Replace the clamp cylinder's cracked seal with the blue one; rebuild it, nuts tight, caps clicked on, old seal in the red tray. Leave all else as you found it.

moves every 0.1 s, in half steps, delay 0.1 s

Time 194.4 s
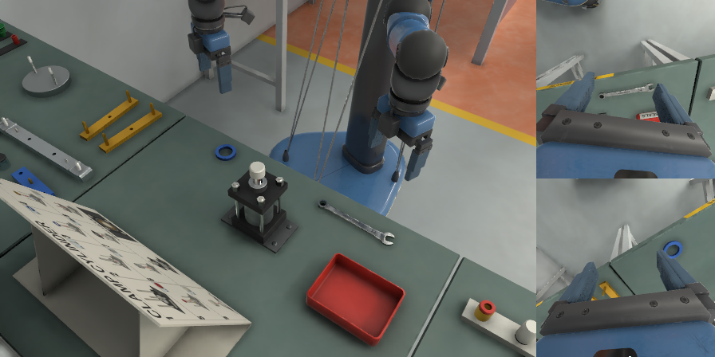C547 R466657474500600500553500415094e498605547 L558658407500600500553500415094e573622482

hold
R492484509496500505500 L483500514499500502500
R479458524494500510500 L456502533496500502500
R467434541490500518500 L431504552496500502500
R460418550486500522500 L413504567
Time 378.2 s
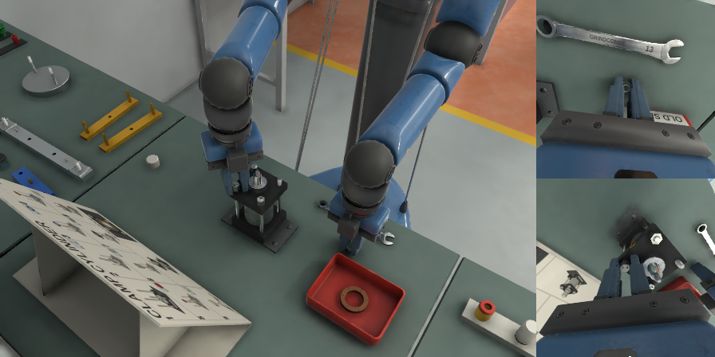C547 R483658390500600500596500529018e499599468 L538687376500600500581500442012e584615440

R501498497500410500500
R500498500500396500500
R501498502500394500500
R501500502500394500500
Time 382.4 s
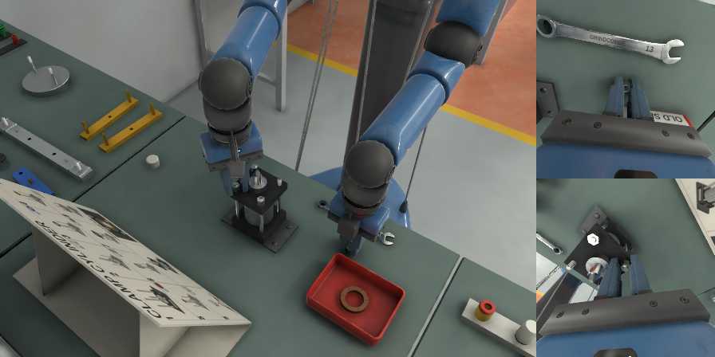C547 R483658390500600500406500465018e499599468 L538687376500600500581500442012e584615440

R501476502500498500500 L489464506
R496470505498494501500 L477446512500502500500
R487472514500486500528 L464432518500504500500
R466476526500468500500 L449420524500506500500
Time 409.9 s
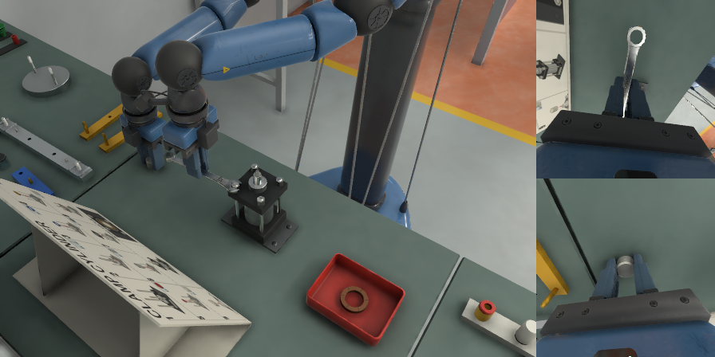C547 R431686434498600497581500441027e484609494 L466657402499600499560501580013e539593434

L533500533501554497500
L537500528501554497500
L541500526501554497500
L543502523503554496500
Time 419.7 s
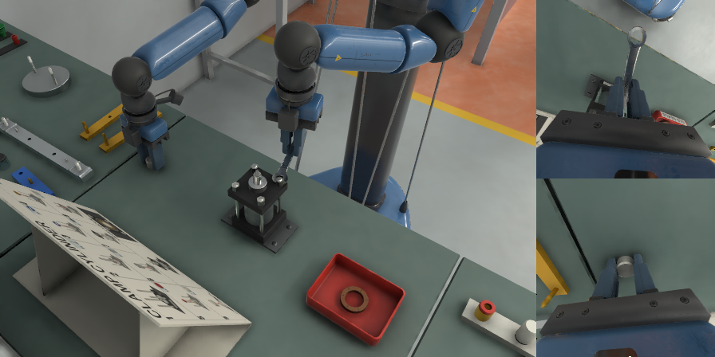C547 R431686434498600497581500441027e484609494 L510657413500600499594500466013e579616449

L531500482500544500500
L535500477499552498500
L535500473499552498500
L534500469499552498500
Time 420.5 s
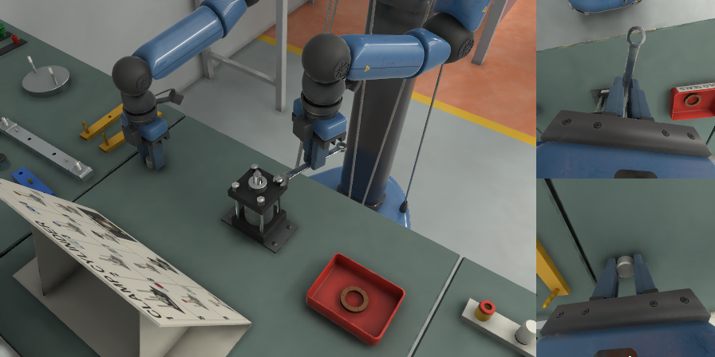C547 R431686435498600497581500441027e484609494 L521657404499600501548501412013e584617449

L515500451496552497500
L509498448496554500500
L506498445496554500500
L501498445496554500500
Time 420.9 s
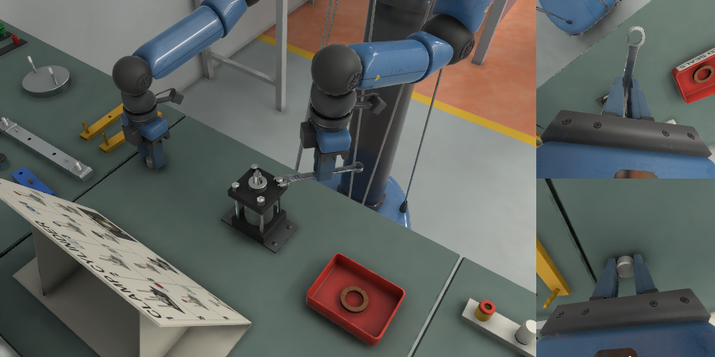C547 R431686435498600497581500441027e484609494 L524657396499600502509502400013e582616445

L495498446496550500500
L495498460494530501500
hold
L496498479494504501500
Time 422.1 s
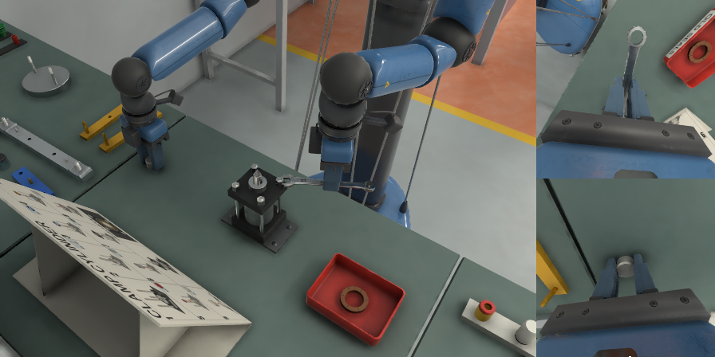C547 R431686434498600497581500441027e484609493 L528656392500600500488500401013e584616446

L475478513500460500500
L447494519500426500500
L438500523500414500500
L444502522501420502500
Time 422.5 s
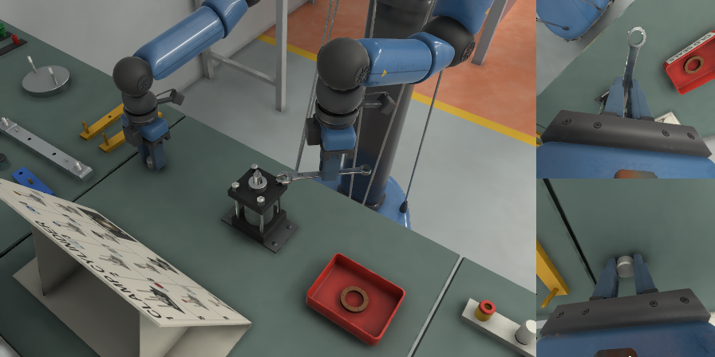C547 R431686434498600497581500441027e484609494 L521653395500600500527499404013e579615444

L468500512501452502500
L491498505500484500500
hold
hold
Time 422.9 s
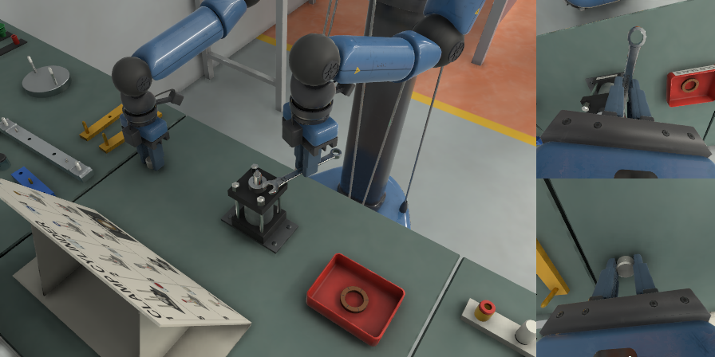C547 R431686434498600497581500441027e484609494 L515653397500600500554499416013e577615444

L499508498501500502500
L499516498
L499518498
L497516499
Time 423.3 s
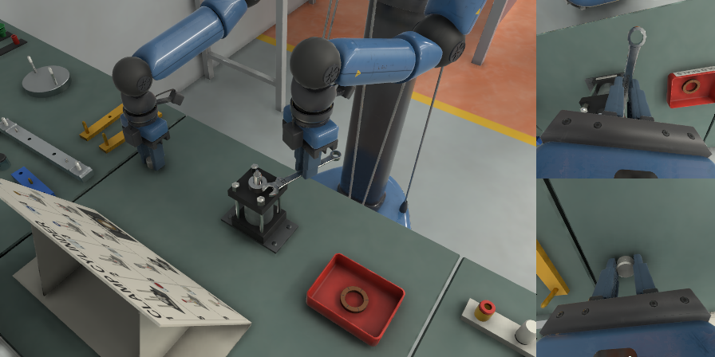C547 R431686434498600497581500441027e484609494 L515655397500600500554500416013e578615444

L493510495
L486504491
L491500491
L502498490500504500500
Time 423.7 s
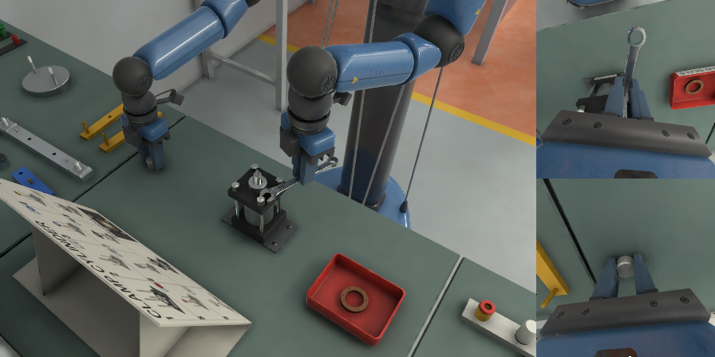C547 R431686434498600497581500441027e484609494 L514657395500600500554500416013e576614443

L510498475498524501500
L511498460498542501500
L507498469498530501500
hold
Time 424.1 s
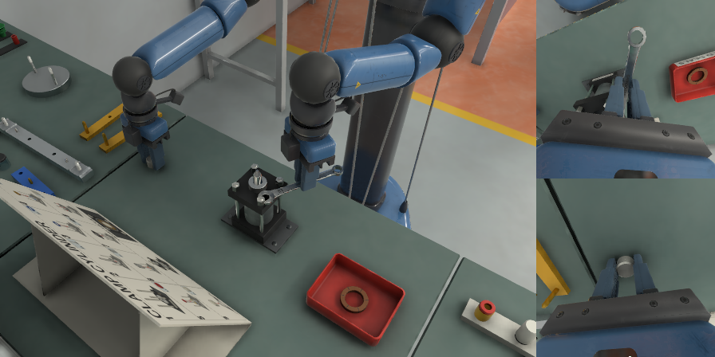C547 R431686434498600497581500441027e484609494 L515657390499600501535501406013e575614440

hold
hold
L498500496499498498500
L494500492499502498500
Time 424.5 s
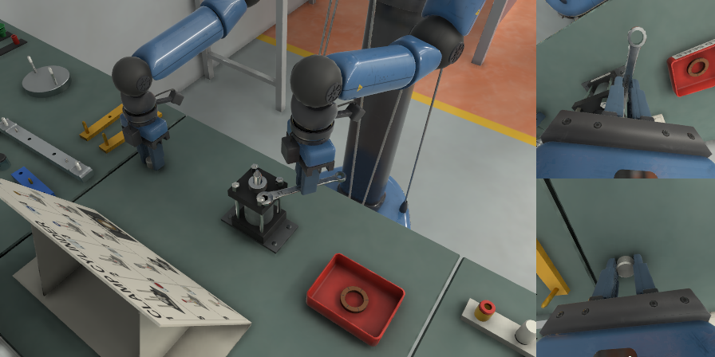C547 R431686434498600497581500441027e484609494 L515657390499600500534500406013e575613440

L498500479500522500500
L505498466500544500500
L506498459498552501500
L502498456498552501500
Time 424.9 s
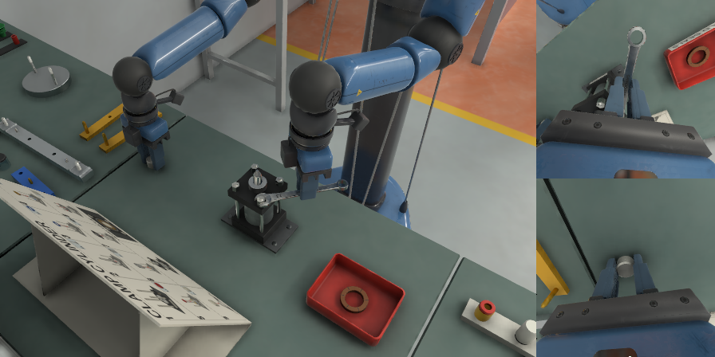C547 R431686434498600497581500441027e484609494 L515657385500600501512501401013e573612437

L497498454498552501500
L492498454498552501500
L488498455496554502500
L483498455496554502500
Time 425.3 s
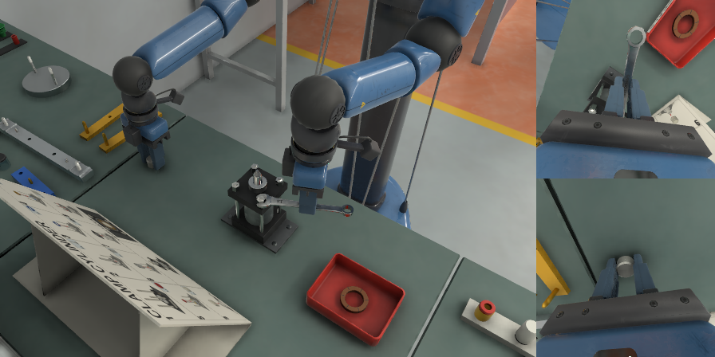C547 R431686434498600497581500441027e484609494 L515657376500600502472502404013e570609431

L477498456496554502500
L471498457496554502500
L468498460496554502500
L463498463497554504500
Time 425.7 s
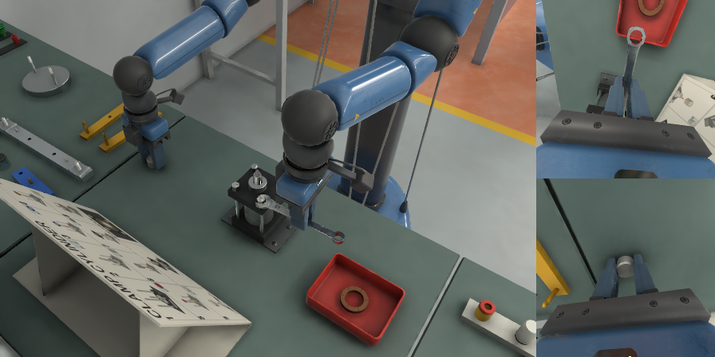C547 R432686434498600497581500441027e484609494 L511657369501600502437502423013e564605424

L458498466497554504500
L455498469496550505500
L467498479496532506500
L477498487496514506500
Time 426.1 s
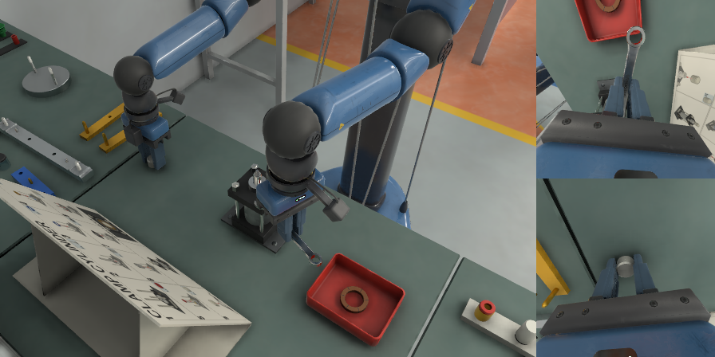C547 R432686434498600497581500441027e484609494 L506657364502600502414503450013e559600420

hold
hold
R504486494 L498498496497492504500
R513466486 L512498501497484504500
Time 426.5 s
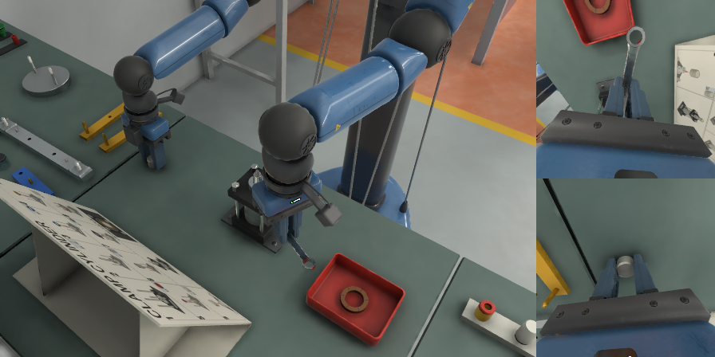C547 R432686434498600497581500441027e485610494 L505657363501600501413502451013e560601420

R530452475 L521498493
R551444464 L525494483499494503500
R571438454 L519480485
R581436447 L514468493498492501500
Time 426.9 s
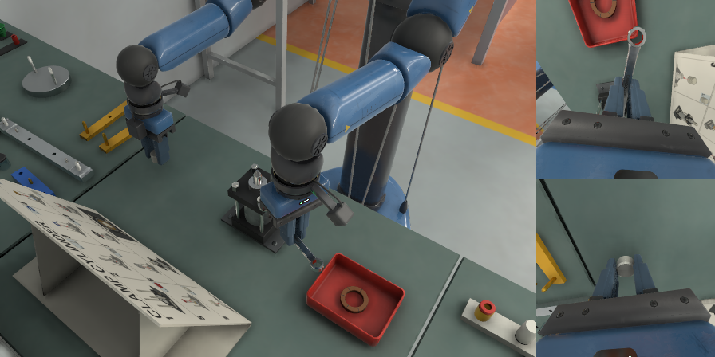C547 R440675428498600497581500441027e490611493 L509656361500600500416500446013e563602420

R583438443 L516476510500472500500
R582438442 L520492526502446499500
R582436442 L526500536502422499500
R586434440 L534500543500406500500
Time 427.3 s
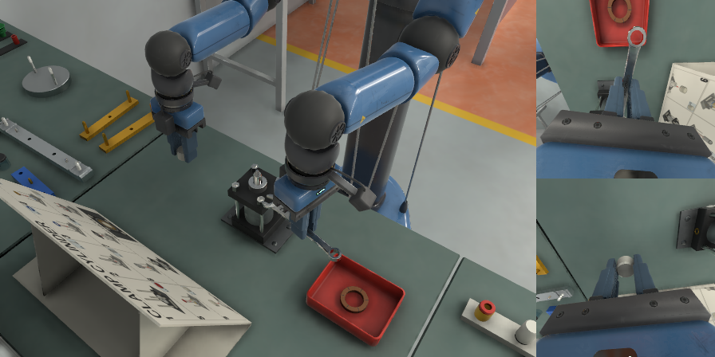C547 R459660415498600497581500441027e495610488 L514652364499600500436500423013e567606425

R587436442 L538500548500400500500
R585442443 L537502546502398499500
R585456443 L535510542502398499500
R583468443 L533520537500396500500
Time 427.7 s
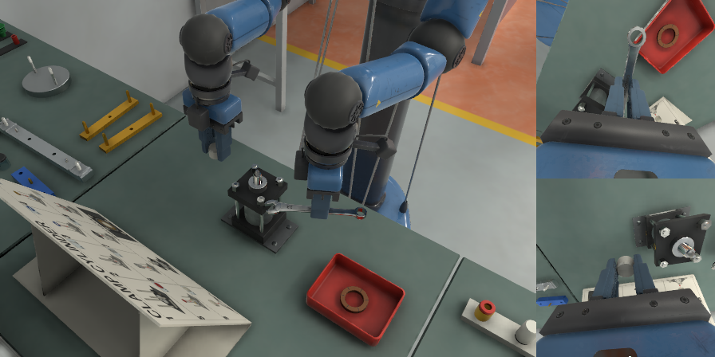C547 R478647402498600497581500441027e500605478 L522653374500600500508500400013e575612434

R573482449 L529532530500396500500
R556494460 L527540526501398502500
R532498479 L526544525501398502500
L524546526500396500500
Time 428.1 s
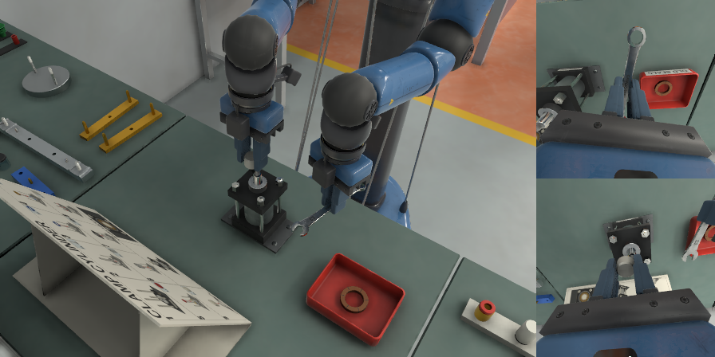C547 R493644392498600498581500441027e504602471 L528661381500600500577500437013e582615441

L524548526500394500500
L525548527500394500500
L527548526501394502500
L526546525501398502500
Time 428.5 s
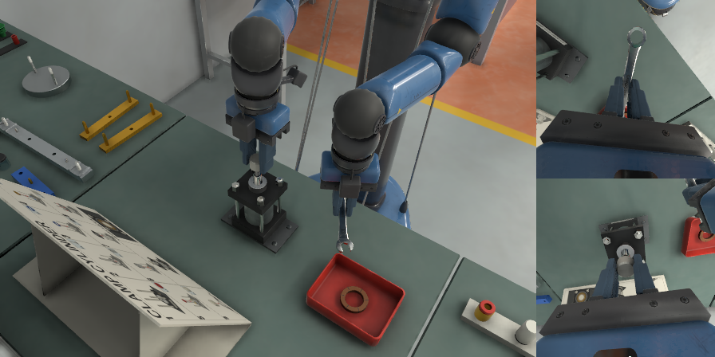C547 R493644392498600497581500441027e504602471 L534672387500600500599500513013e587617448

L524546521500404500500
L521544519500416500500
L515538515500440500500
L509532509500462500500
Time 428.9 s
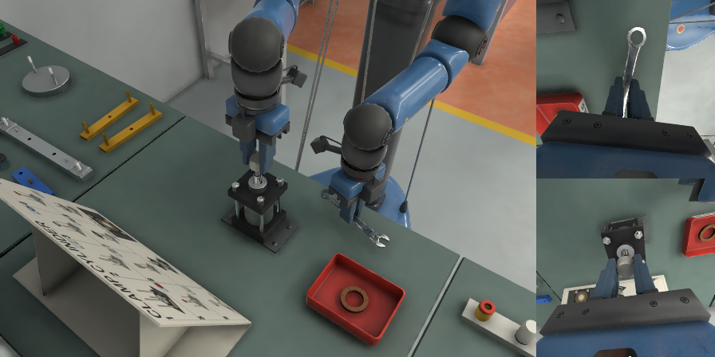C547 R493644392498600497581500441027e504602471 L539682391500600500569500573013e591618452

L505526504500482500500
L501518502
L500508500
hold
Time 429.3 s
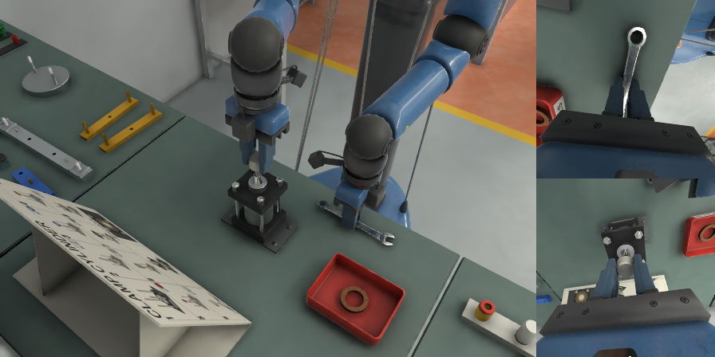C547 R493644392498600497581500441027e504602471 L540687392500600500559500580013e591618452

L501500502500500500500
hold
hold
R500508500 L500500500500500500538
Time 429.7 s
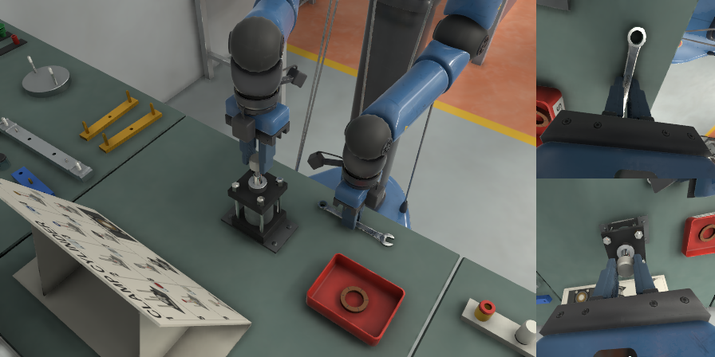C547 R493644392498600497581500441027e504602471 L540687392500600500559500580013e591618452

R500516500
R500518500
R500516500
R500514500
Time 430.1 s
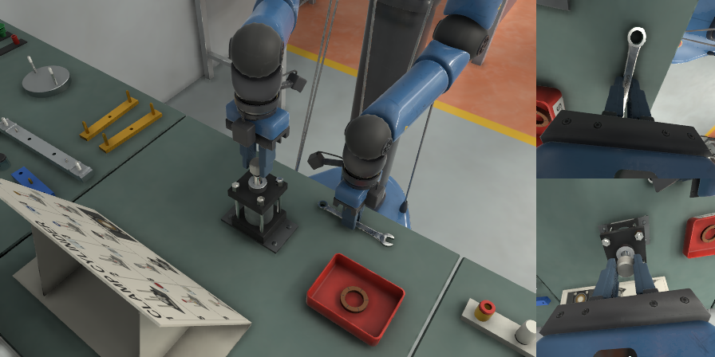C547 R493647392498600497581500441027e504602471 L540687392500600500559500580025e591618452

R500512500 L500500500
hold
L500496500
L500480500
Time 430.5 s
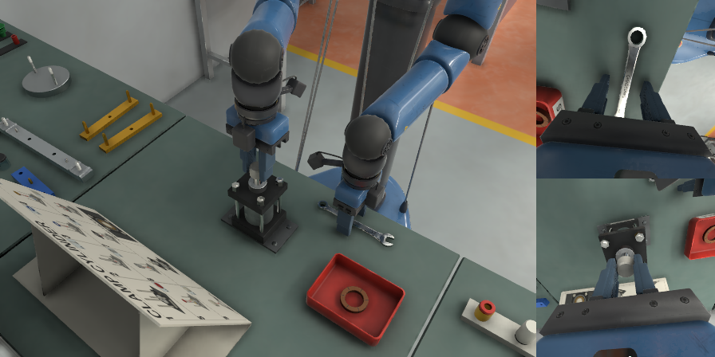C547 R493649391498600497581500441027e504602471 L540687392500600500559500580051e591618452

L504462498
L513446491
L526438480500500500540
L541440470500498500540
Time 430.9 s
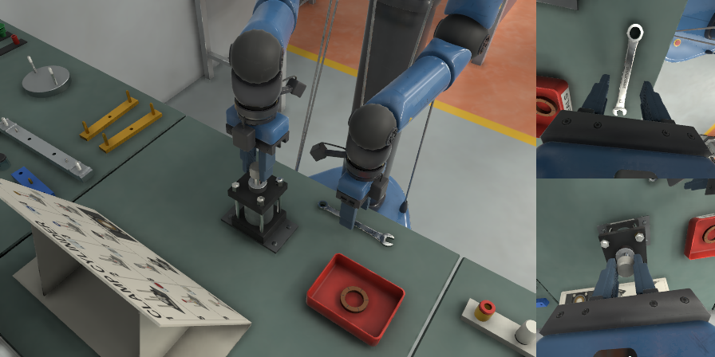C547 R493649391498600497581500441027e504602471 L542678391500600500559500580051e593618453

L551444463500500500540
L549454464500500500540
L540466468500500500540
L524482481502500499529
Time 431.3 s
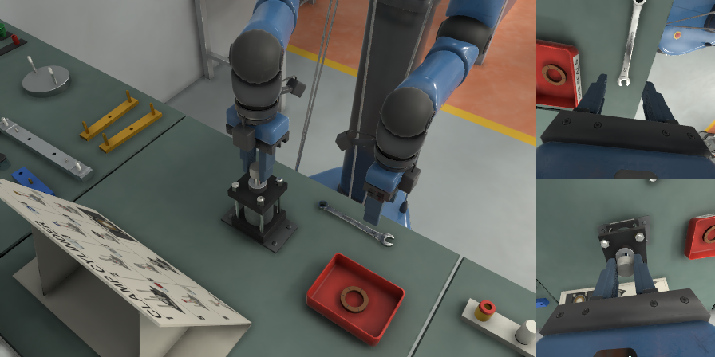C547 R493649391498600497581500441027e504602471 L552666383499600500559501581072e593618451

hold
hold
hold
hold
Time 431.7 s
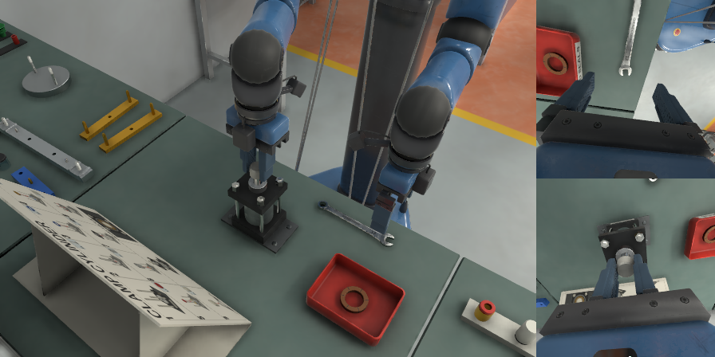C547 R493649391498600497581500441027e504602471 L554665382500600500559500581094e593618451

hold
R501510502
R501516502
R501522502
R501528502 L499500498
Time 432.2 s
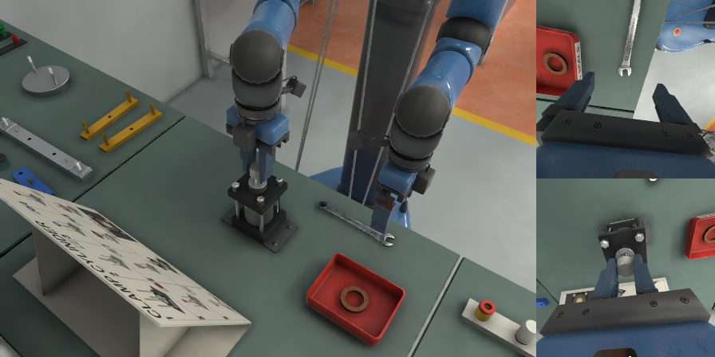C547 R493649391498600497581500441027e504602471 L554665382500600500559500581094e593618451

hold
R501524502502500499500 L498502496500500500500
R501516502
R501508502
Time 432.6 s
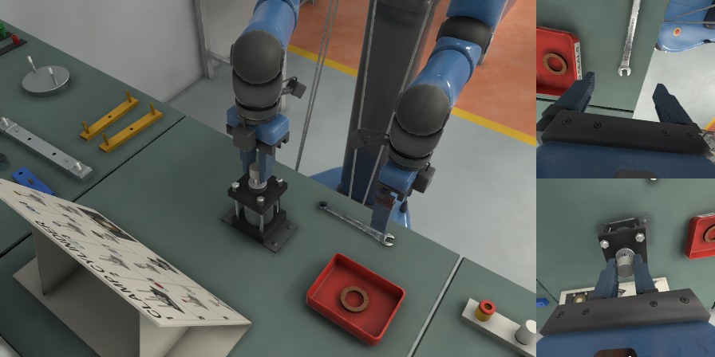C547 R493649391497600496581500441027e504602472 L554665382500600500559500581094e593618451

R501498502
R501490502
R501488502
hold
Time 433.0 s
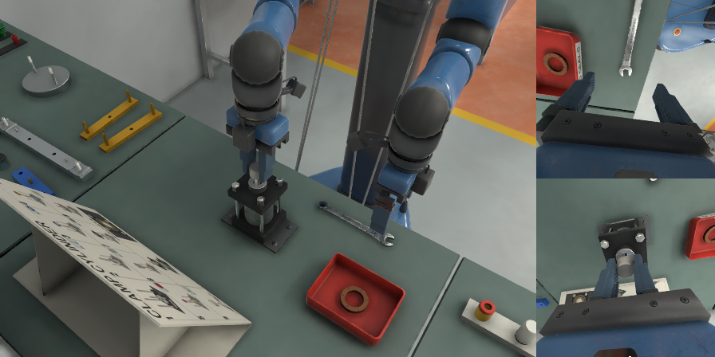C547 R493649391498600497581500441027e504602472 L554665382500600500559500581094e593618451

hold
hold
R500502500
R500506500
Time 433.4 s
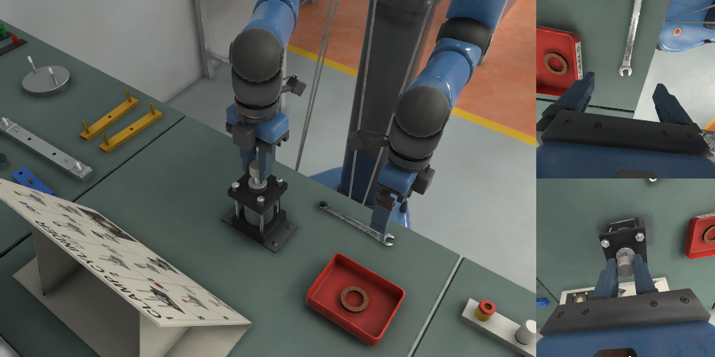C547 R493648392498600497581500441027e504602472 L554665382500600500559500581094e593618451

R501504502
R501500502
hold
hold
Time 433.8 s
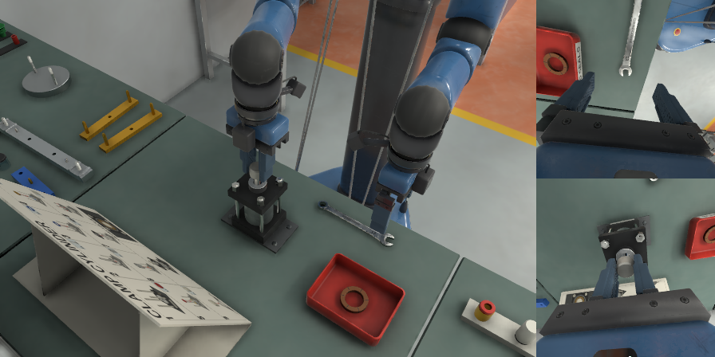C547 R493649392498600497581500441027e504602472 L554665382500600500559500581094e593618451

R500500500500500500519
hold
hold
hold
hold
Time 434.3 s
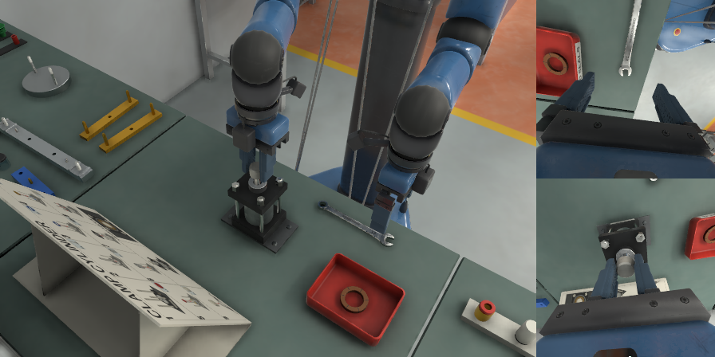C547 R493649392498600497581500441044e504602472 L554665382500600500559500581094e593618451

hold
R501496502
R499484503
R493470508500500500540
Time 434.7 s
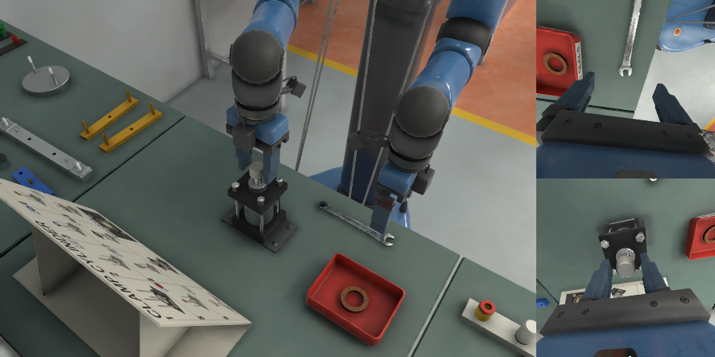C547 R493648392498600497581500441046e504602472 L554665382500600500559500581094e593618451

R478468523500500500540
R461478543502500499540
R438494563502500499540
R421508579500500500540
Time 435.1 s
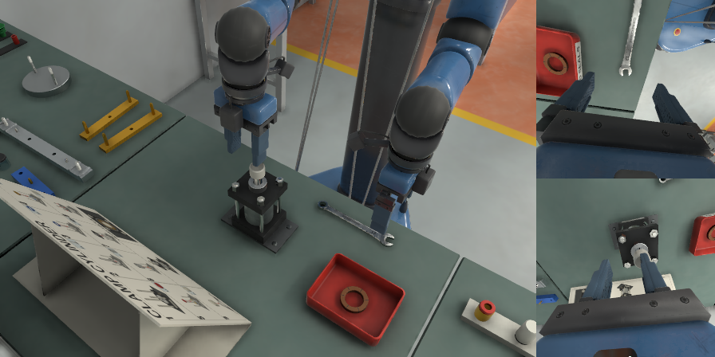C547 R484643401498600497581500441060e501606478 L554665382500600500559500581094e593618451

R414516587500500500534
R417518588
R431514572
R449510553
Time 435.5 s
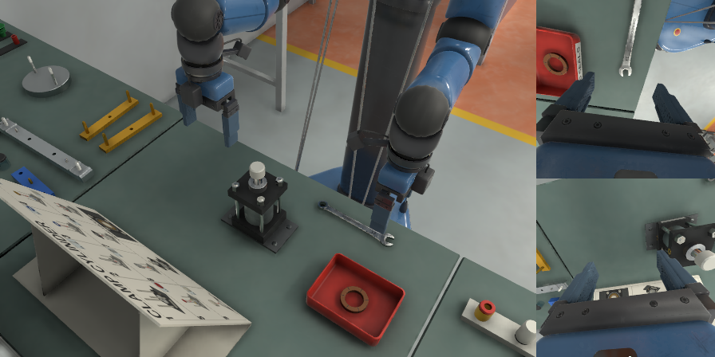C547 R466646419499600497581499441094e497611491 L554665382500600500559500581094e593618451

R474506527
R493502508
hold
hold
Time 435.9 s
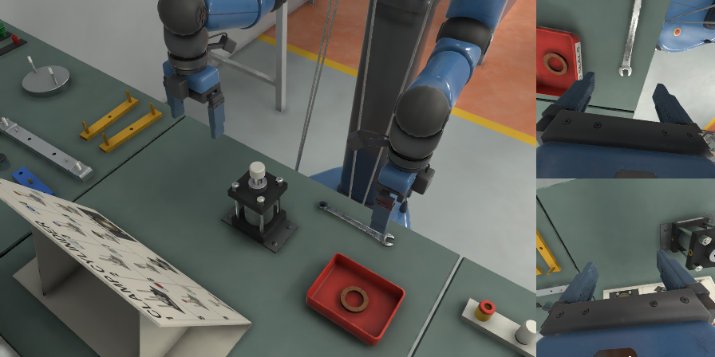C547 R463647422498600497581500441094e497612493 L554665382500600500559500581094e593618451

hold
hold
hold
hold
hold
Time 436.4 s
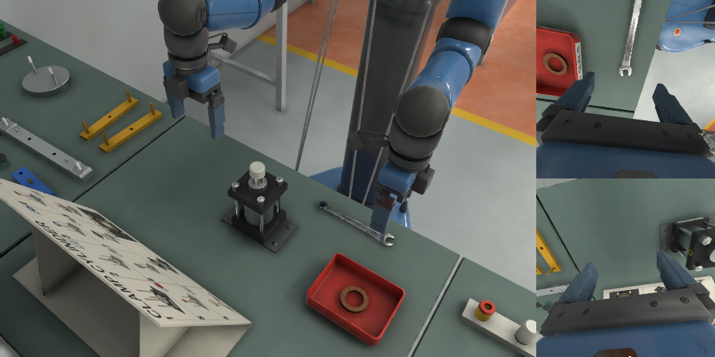C547 R463647423498600497581500441094e497612493 L554665382500600500559500581094e593618451

hold
hold
hold
hold
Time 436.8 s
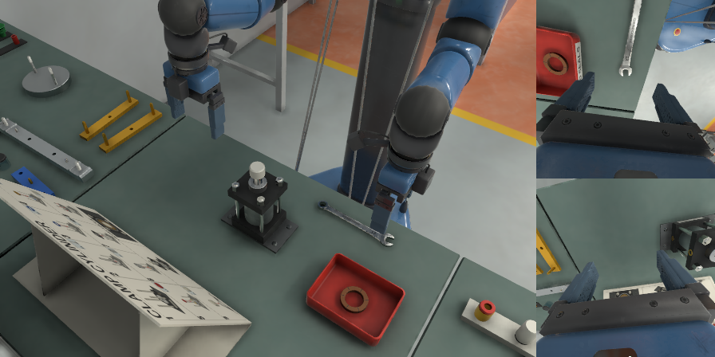C547 R463647422498600497581500441094e497612493 L554665382500600500559500581094e593618451

hold
hold
hold
hold
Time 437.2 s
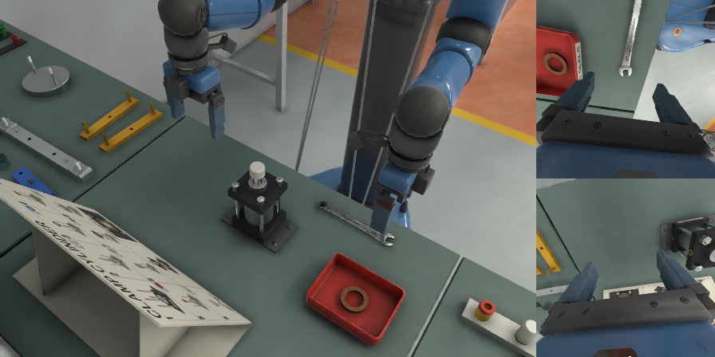C547 R463647422498600497581500441094e497612493 L554665382500600500559500581094e593618451

done
